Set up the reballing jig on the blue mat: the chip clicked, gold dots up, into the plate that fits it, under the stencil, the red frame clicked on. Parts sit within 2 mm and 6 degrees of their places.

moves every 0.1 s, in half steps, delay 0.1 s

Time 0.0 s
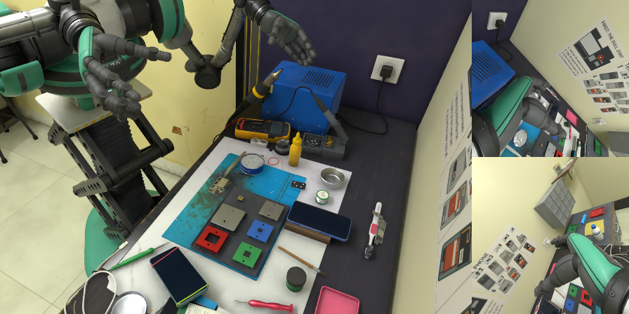C542 R467563360594526480477510403096t515488623i521606624m504606625r487607622l472604602e363557343 L534588446503525403408464488096t515512623i521394624m504394625r487393622l472396602e475640518

hold
Rm500498500
Ri498500500m500481499r500489501l500498501
Ri496500500m500456485r500458494l502476507
Ri495500500m502444462r502436467l506446496
Rm502458456r503448447l507438468
Ri498500500m502481468r502475456l504461454
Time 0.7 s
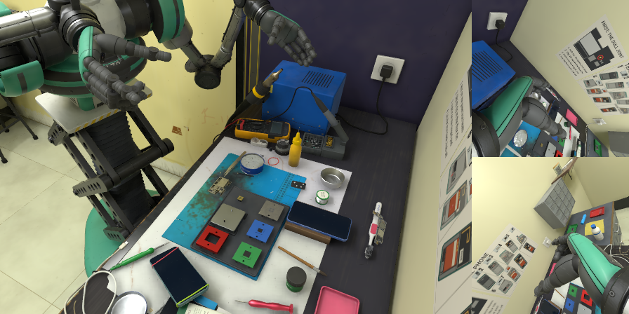C542 R467563360594526480477510403076t515488623i517605624m505553600r488551604l476564606e363557343 L534588446503525403408464488096t515512623i521394624m504394625r487393622l472396602e475640518

Rl502488462
Rm500499494l500500484
Rm500500495r500501495l501500495
hold
R502506501502498501500
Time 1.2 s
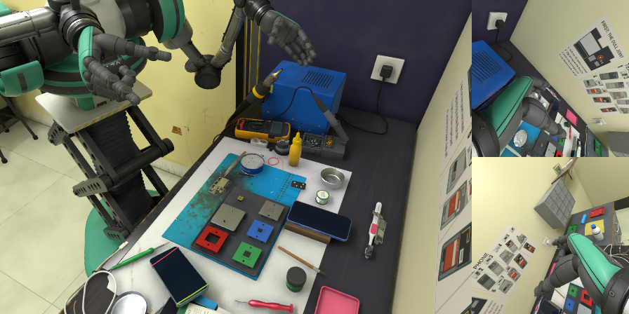C542 R467563360594526480477510403072t515488623i516605624m506544575r490540567l479538561e363557343 L534588446503525403408464488096t515512623i521394624m504394625r487393622l472396602e475640518

R507516504506496507500l500501499
R510526508511492510500
R514536513515488513500
R516546517518486516500
R520554522523484519500e506504499
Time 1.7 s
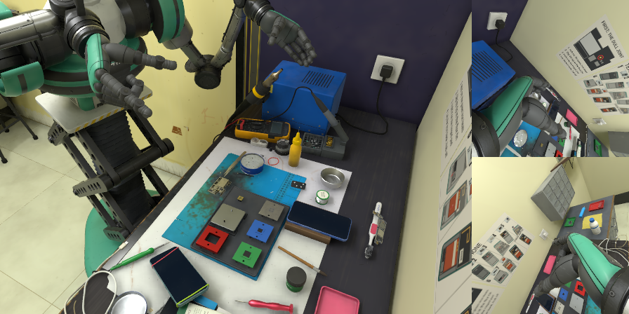C542 R470569362593535489482518403072t515488623i516605624m506544574r490540566l479539560e363558343 L534588446503525403408464488096t515512623i521394624m504394625r487393622l472396602e475640518

R520562530530480521500e506508499
R518566539536478522500e506510499
R516570548541476523500e507516496
R516568556547474521500e503512497
R514562565552472518500e505516495
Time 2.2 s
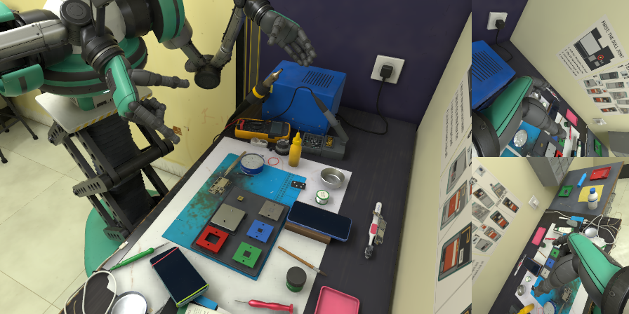C542 R474587373584550519494544411072t515488623i516605624m506544574r490540566l479539560e365561342 L534588446503525403408464488096t515512623i521394624m504394625r487393622l472396602e474640518

R512552573557472515500e505518497
R511540578565474513500e505524495
R513522579570478507500e507524496
R517506576575482504500e507522496
R525484566580488499500e505520497
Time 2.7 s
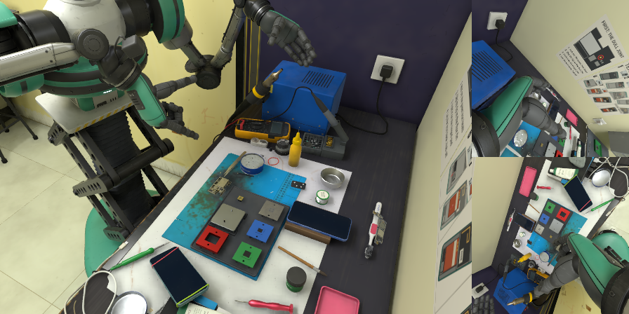C542 R478597394571534561504585448072t515488623i516606624m506544574r490540566l479539560e367566341 L534588446503525403408464488096t515512623i521394624m504394625r487393622l472396602e475640518

R531470550583498494500e505528497
R542458527584508490500e505532497
R551450498585516487500e503530497
R560448467583528488500e503532497
R566456432582540490500e504534499
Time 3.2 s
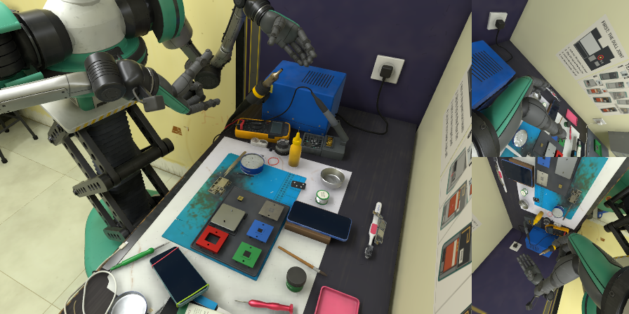C542 R490584400577474559513596525072t515488623i516606624m506544574r490540566l479539560e369573340 L534588446503525403408464488096t515512623i521394624m504394625r487393622l472396602e475640518

R568474401579550493500e506534501
R565498373574560498500e500534500
R558532350569568506500e504538501
R544560337563572513500e502534501
R527588335557574521500
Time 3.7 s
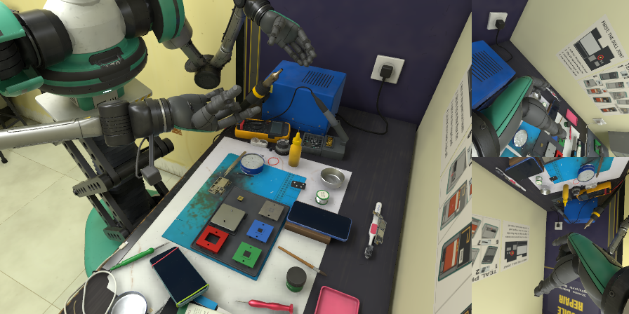C542 R506583369590456495537568563072t515488623i516606624m506544574r490540566l479539560e370580340 L534588446503525403408464488096t515512623i521394624m504394625r487393622l472396602e475640518

R509608343552572528500e505532503
R494616359549568533500e509532504
R483618383546560536500e514530505
R478610411544550536500e516524504
R481596439542540537500e522524505
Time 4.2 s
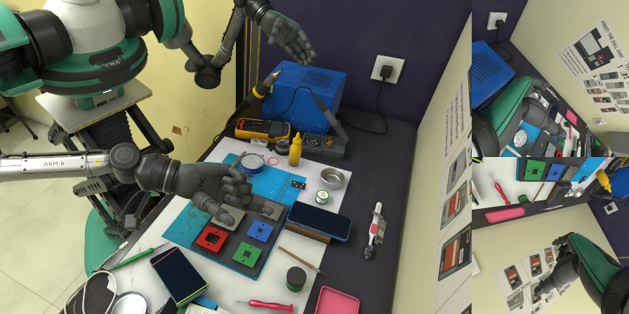C542 R505613331574495433559553561072t515488623i516606624m506544574r490540566l479539560e372588341 L534588446503526403407464488096t515512623i521394624m504394625r487393622l472396602e475639518

R487578462542532535500e528522505
R495560487542522529500e531522507
R501546504543516524500e531520509
R506532517542508520500e531518509
R511520528543502516500e531516509
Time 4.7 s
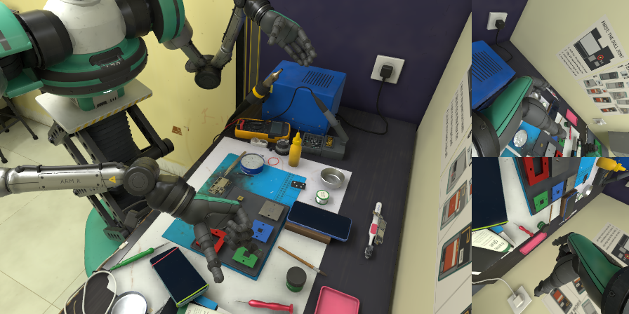C542 R502632324554540426559544567072t515488623i516606624m506544574r490540566l479539560e379594342 L534588446503525403407464488096t515512623i521394624m504394625r487393622l472396602e475640518

R515512535542498512500e529516509
R518504541539496509500e530514511
R516498541536494505500e525514510
R514494542534492504500e521512509
R512492538532492503500e519512510
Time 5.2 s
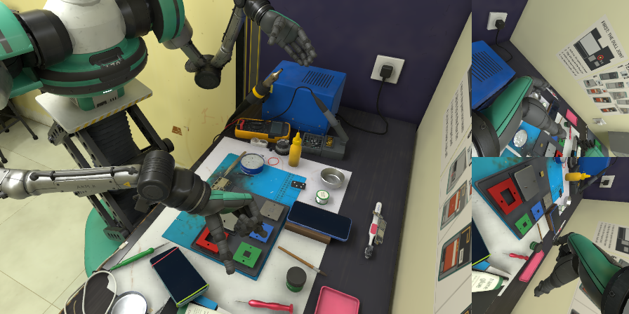C542 R506635336551570450553521582072t515488623i516606624m506544574r490540566l479539560e388598345 L534588446503525403408464488096t515512623i521394624m504394625r487393622l472396602e475640518

R513490536529492501500
R510490531525492500500
R507492527520492499500
R505490519514494499500
R504492516510496500500
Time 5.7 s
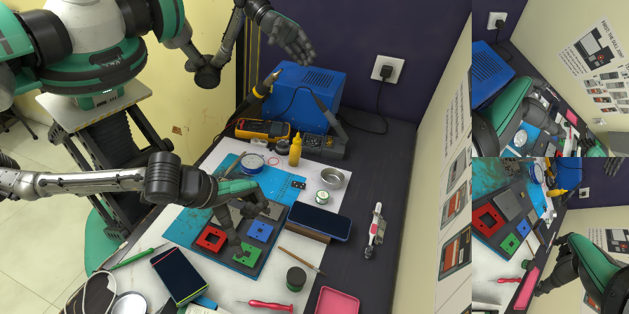C542 R509633345554578469547503588072t515488623i516606624m506544574r490540566l479539560e391601347 L534588446503525403408464488096t515512623i521394624m504394625r487393622l472396602e474639519

R502494510506498501500
R501498504504500499500
hold
R500500500500500500500
R500500500
Rt500501500i500499500
